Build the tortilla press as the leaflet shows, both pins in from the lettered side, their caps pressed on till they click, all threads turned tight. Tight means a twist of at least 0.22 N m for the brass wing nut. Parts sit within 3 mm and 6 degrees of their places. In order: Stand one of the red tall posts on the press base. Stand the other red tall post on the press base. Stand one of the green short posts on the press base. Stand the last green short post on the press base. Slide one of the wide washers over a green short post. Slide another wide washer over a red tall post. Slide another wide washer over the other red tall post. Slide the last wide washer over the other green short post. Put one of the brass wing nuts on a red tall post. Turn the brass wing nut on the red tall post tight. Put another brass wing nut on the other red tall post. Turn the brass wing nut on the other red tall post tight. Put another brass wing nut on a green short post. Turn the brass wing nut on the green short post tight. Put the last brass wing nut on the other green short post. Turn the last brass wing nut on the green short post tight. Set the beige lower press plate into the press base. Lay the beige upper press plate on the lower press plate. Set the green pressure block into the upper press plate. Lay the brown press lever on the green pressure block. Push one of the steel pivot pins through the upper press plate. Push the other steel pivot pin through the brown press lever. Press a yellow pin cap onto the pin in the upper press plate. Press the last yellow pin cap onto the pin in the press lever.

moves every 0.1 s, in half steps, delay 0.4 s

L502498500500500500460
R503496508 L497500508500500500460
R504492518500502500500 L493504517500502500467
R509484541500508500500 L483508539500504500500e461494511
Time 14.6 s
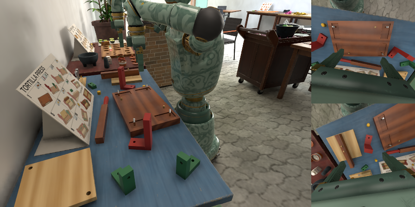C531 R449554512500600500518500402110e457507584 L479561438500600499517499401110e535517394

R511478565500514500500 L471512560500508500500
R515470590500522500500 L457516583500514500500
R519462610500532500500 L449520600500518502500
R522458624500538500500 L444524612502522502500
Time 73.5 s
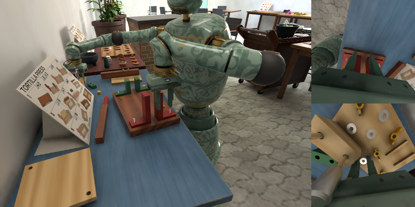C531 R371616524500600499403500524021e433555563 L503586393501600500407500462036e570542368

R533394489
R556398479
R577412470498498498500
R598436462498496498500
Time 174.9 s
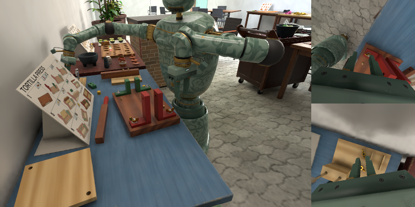C531 R352603520475593472427501568016e416541586 L521586414501600500418500442036e593542406

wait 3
R500516502500502500500
R500534502500504500500
R500542502
R500536502
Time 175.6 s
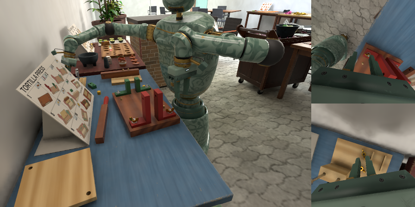C531 R352605520474593472427500568016e416542586 L521586414501600500418500442036e593542406

R502522500500500500500
hold
hold
R502496500500500500484
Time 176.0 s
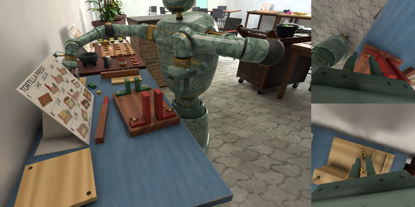C531 R352611520474593473428501570016e416545585 L521586414501600500418500442036e593542406

R500498502
hold
hold
R502498500
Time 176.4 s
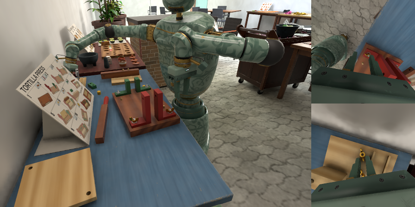C531 R352614520474593473428501570016e416546585 L521586414501600500418500442036e593541406

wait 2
R500486500
R500470500
R504444500
R508420501500498500500
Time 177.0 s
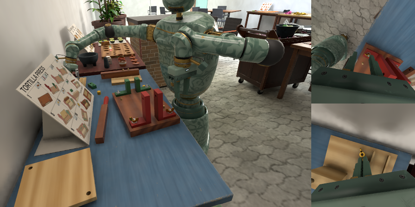C531 R352613520474593473428501570003e416546585 L521586414501600500418500442036e593542406

R522396496500494500500
R541386489500488498500e512446519
R568392480500478498500
R593412472500468498500
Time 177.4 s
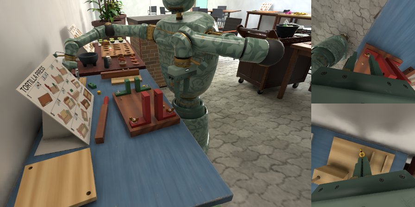C531 R352608520474593473428500570003e416543586 L521586414501600500418500442036e593542406

R613440465500458500500
R626464462500452500500
R634486461500448498500
R636498461500444498500
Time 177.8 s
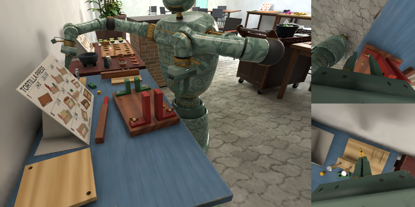C531 R360585518476593470422500563003e419533590 L521586414501600500418500442036e593541406

R638504461500440498500e502494500
R638506461500438498500
R640504462500438498500
R640504464500438498500
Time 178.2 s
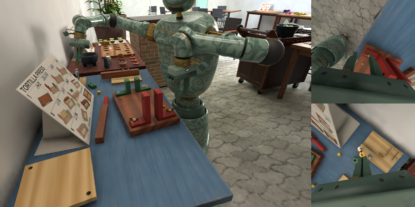C531 R385577510486592465406499535003e421531596 L521586415501600500418501442036e593541406

R640504464500438498500
R638504463500438498500e492482449
R638504463500440498500
R637502465500444498500
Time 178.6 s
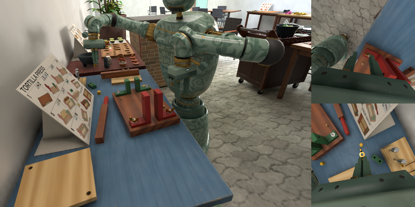C531 R413578503501593463400499493003e421529595 L521586414501600500418500442036e593541406

R639500466500450498500
R637504465500454498500
R629524467498458498500
R613550471498466498500e508504402
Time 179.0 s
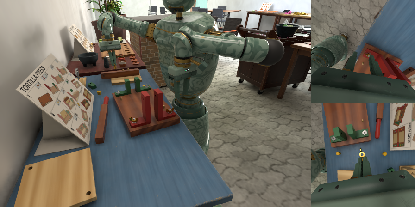C531 R442579496517593468413499452003e420526585 L521586415501600500418501442036e593541406

R576570480498480498500
R541578489500492498500
R516564497
R506542501
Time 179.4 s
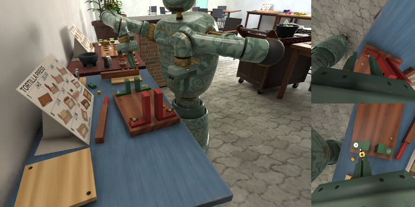C531 R469581489526593476433499425003e420523565 L522586414501600500418500442036e593541406

R502518502498500500500
R502506502
hold
hold
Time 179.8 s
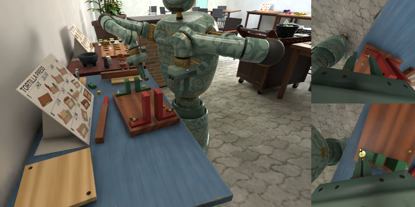C531 R479595486529593478440500420003e420528553 L521586414501600500418500442036e593541406

hold
hold
hold
hold
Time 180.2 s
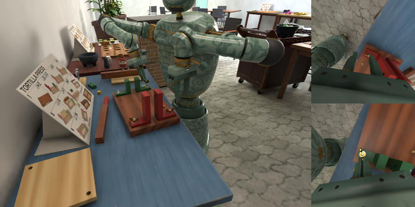C531 R480598486529593478440499420003e420529553 L521586414501600500418500442036e593541406

R502502502502500502500
R504506502
R504508502
R502510502
R500510500
R500510500
R500510500
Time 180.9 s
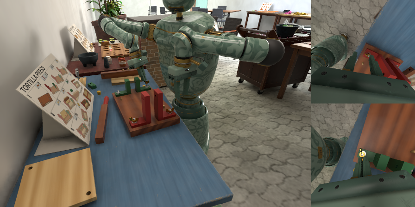C531 R480599486528593478440500420003e420529552 L522586414501600500418500442036e593541406

R500512502
R500498500
hold
hold
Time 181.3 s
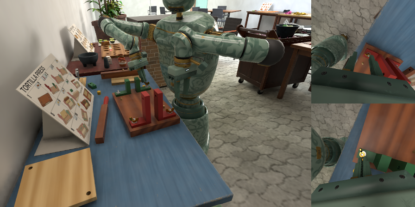C531 R480600486529593478440500420003e420530552 L521586414501600500418500442036e593541406

hold
hold
hold
hold
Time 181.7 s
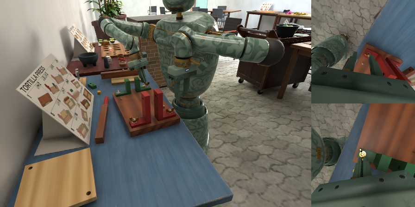C531 R480601486528593479440500420003e420531552 L522586415501600500418500442036e593541406

R500496502
R500494502
hold
R502498500502500500500
R502502500
R502506500
R500510502
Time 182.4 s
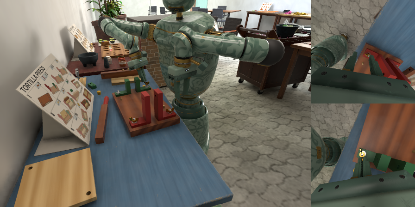C531 R480600486528593478440500420003e420530552 L521586414501600500418500442036e593541406

R500510502
R500508502
R502508500
hold
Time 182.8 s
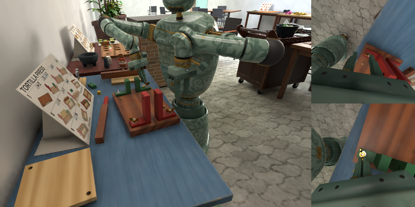C531 R480601486528594479440500420003e420530552 L521586414501600500418500442036e593541406

R500502500
hold
hold
R500500500500500500535
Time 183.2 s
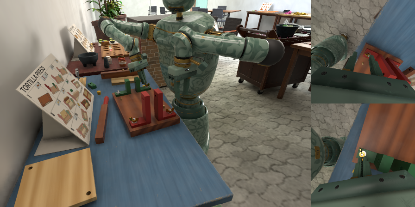C531 R480603486528594479440500420003e420532551 L521586414501600500418500442036e593541406

hold
hold
R502500502
hold
R510500497507500511500
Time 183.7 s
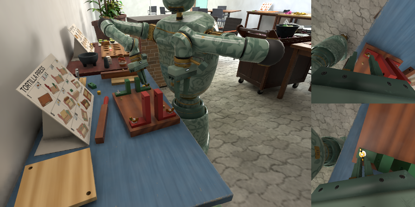C531 R480603486529594480440501420024e420532551 L521586414501600500418500442036e593541406

R525500490518500528500
R520500502520500528500
R498498526511500515500
R490498545
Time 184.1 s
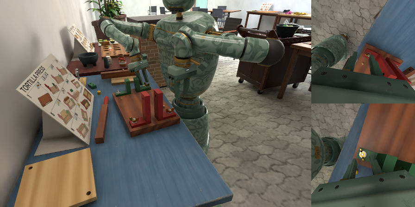C531 R480603486528594480440501420038e420532551 L521586415501600500418500442036e593541406

R506500547
R534500527
R553500509
R553500484
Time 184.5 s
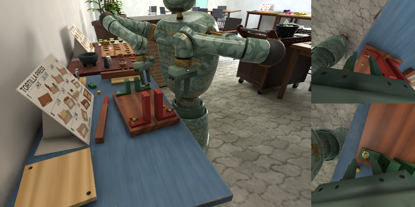C531 R482603489514599490440500420038e426525541 L522586414501600500418500442036e593541406

R541500461
R520500454
R492498455
R466498473
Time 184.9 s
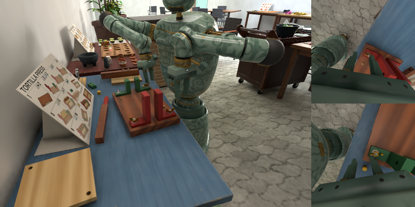C531 R488603493513599490440500420038e426524541 L521586415501600500418500442036e593541406

R450500494
R450500518
R461500539e480492548
R482500549
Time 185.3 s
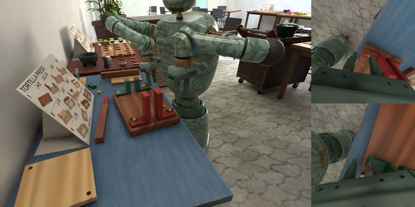C531 R490603484514599490440500420037e430525533 L522586415501600500418500442036e593541406

R508500547
R534500529
R551500508
R553500484
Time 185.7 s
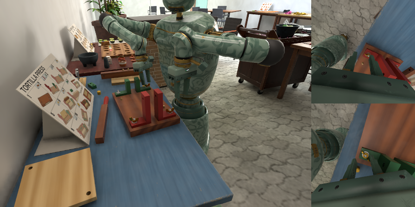C531 R482603489514598489440500420038e426525541 L521586414501600500418500442036e593541406

R543500464
R520498454
R492498455
R466500473
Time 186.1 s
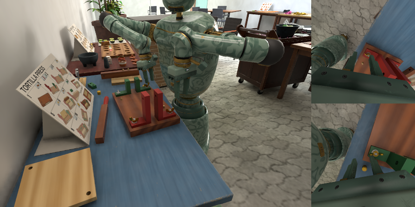C531 R488604493513599490440500420038e426524541 L521586415501600500418500442036e593541406

R450500494
R450500518
R459500539
R482500549
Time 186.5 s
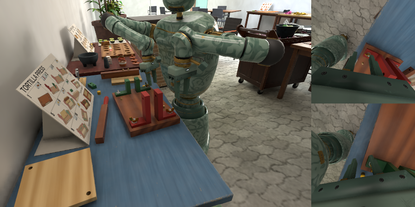C531 R490604484514599490440500420037e430525533 L521586415501600500418500442036e593541406

R508500547
R534500529
R551500508
R552500482e529494446
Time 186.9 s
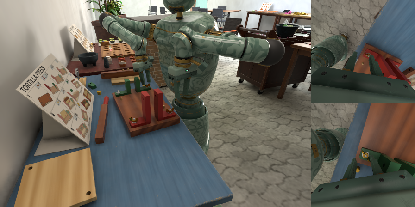C531 R481604489514598489440500420038e425526541 L521586414501600500418500442036e593541406

R543498462
R520498454
R492500457
R466500473
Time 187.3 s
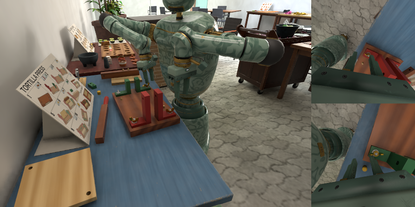C531 R488604493514599490440500420038e426525541 L521586415501600500418500442036e593541406

R450500494
R450500518
R459500539
R480500546
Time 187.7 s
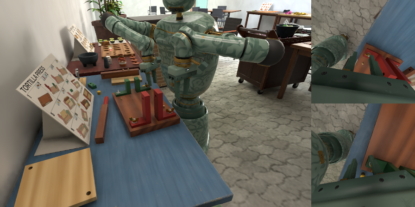C531 R490604485514599490440500420037e430525532 L522586415501600500418500442036e593541406

R508500545
R534500529
R551500508
R553500484
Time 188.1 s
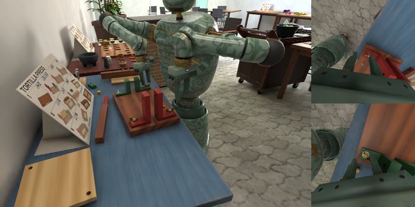C531 R482604489514598489440500420038e425525541 L521586414501600500418500442036e593542406

R543498462
R520498454
R492500457
R468502475
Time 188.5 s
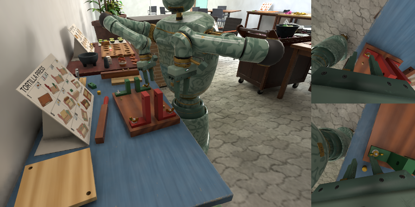C531 R488604493513599490440500420038e426525540 L521586415501600500418500442036e593541406

R454502496
R457506506
R472508500
R484510495
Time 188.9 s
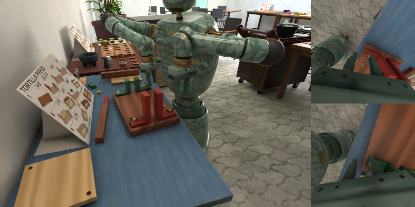C531 R490604485514599490440500420037e430526532 L522586415501600500418500442036e593541406

hold
hold
hold
R500498502500500500462
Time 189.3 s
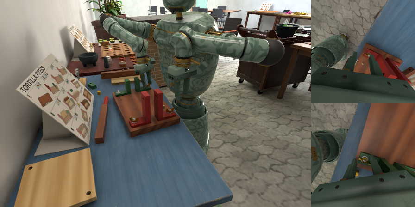C531 R483606484514598490440500420038e427527537 L521586415501600500418500442036e593541406

hold
hold
hold
hold
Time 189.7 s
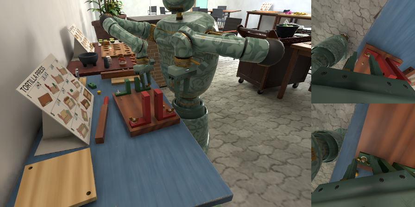C531 R483606484514598490440500420033e427527537 L521586414501600500418500442036e593541406

R502498502500510500500
R502498502500526500500
R502498502500536500500e504492498
R502498502500538500500
R502498502500538500500
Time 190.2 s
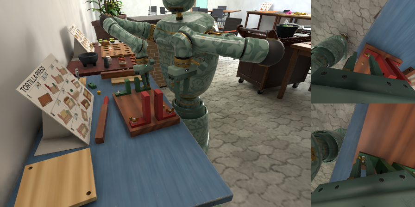C531 R483606484514598490440500420014e427527537 L521586414501600500418500442036e593541406

R502498502500538500500
R502498502500540500500
R502498502500540500500
R504498502500540500500
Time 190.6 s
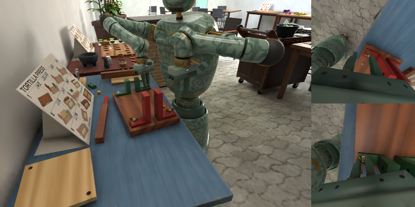C531 R483606484511598487422500437014e427526537 L521586414501600500418500442036e593541406

R504498502500540500500
R504498502500540500500
R504498502500540500500
R504498502500540500500
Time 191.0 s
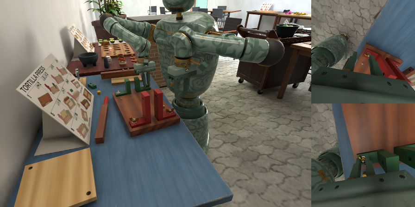C531 R483606484507598484408500461014e427527536 L521586414501600500418500442036e593541406

R504498502500540498500
R504498502500534498500
R506498502500526500500
R502498502500498500500
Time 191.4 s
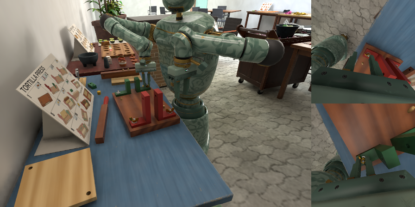C531 R483606484502598483401500487014e428527535 L521586414501600500418501442036e593541406

hold
hold
hold
hold
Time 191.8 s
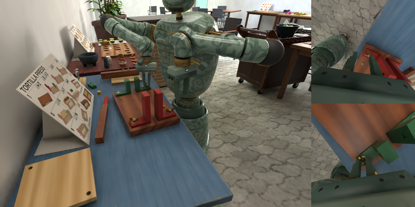C531 R483606484499598483400500506014e429527534 L521586414501600500418501442036e593541406

R502498500500498500520
hold
hold
hold
hold
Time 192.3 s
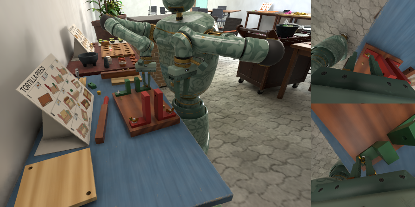C531 R483606484500598483400500501014e428527534 L521586414501600500418500442036e593541406

hold
R502488502
R502472502
R500444502500498500500
R494420503
R473402510
